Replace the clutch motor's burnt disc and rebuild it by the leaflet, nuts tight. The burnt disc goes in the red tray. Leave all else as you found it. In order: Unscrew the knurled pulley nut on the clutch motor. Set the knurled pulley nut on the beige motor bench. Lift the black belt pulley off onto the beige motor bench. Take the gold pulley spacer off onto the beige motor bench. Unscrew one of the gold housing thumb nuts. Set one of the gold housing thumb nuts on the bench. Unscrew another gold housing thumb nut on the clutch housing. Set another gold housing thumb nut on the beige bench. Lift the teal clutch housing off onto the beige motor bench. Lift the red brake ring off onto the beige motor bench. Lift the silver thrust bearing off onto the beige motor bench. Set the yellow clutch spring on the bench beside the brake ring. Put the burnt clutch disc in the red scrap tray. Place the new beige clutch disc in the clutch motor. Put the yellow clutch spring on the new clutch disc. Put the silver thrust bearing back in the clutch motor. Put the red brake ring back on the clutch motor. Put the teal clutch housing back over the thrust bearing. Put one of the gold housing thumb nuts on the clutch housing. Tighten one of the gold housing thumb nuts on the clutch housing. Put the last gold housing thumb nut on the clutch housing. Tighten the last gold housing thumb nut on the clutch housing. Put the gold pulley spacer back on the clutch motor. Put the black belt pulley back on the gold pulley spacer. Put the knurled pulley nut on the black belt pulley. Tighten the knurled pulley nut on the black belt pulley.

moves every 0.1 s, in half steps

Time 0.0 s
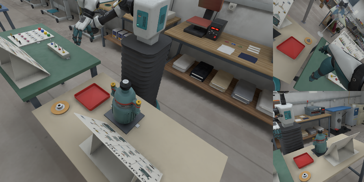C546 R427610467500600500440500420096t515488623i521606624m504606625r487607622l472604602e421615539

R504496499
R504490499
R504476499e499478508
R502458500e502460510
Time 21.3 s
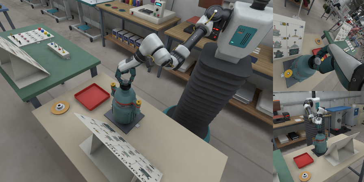C546 R496616380500600500400500494023t516528625i524565625m506566626r490543557l478541552e568612429

R504496501500424500500t501529490m499485494
R502496500500400500500t499529489i498486496m500484493
R502496500500392500500t496531488
R505496497500390500500t495531488i498483495m500487494l501500500
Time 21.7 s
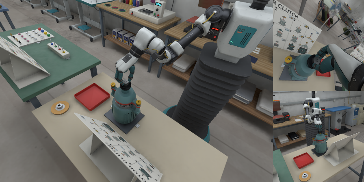C546 R496616381500600501422500438021t520528625i524567626m506562625r490543557l478541551e561613442

R509494493498390500500t495532487i498482494
R509496495498390500500t495533486i498481494m500487494
R507496497498396498500t499531488i498484495
R506494499498430500500t505533487i498484495m500484493
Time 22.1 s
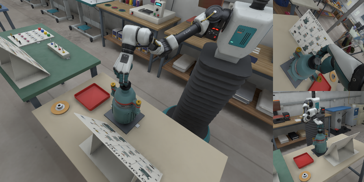C546 R496616380500600501471500404021t510529624i524564625m507564626r490543557l479541551e552606452

R506494499498466500500t508535485i497484494m499483492r499500499
Rt509536485l500501500
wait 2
Rt505519495i499492498m499491497
Rt499500500i501500500m500499500l500499500
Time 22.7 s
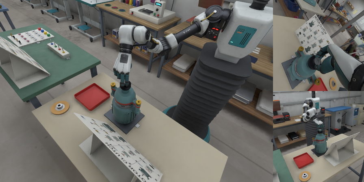C546 R496616380500600500486499401022t510528625i524564625m506564626r489543556l478542551e550604452

R504494501t500498500i500502500m500502500
R504496501t500496500i500504500m501504500
Rt502491499i500511500m500510499r500499502l501500501
R502498500500508500500t505490499i500509500m500511499r501497503l501498505
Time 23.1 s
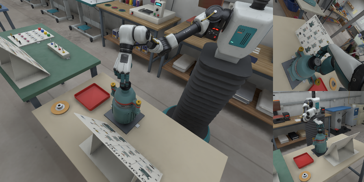C546 R496616380500600499486499401036t510521624i524572625m507572625r489542557l478541551e550604452

R502498500502540500500t505494500i499505500m500506500r501498506l501499504
R502498500502576500500t503499500r500499504
R504496501500600500500t501502500m500499500l501498503
R504494501498608500500t501502500r500500502l501498503
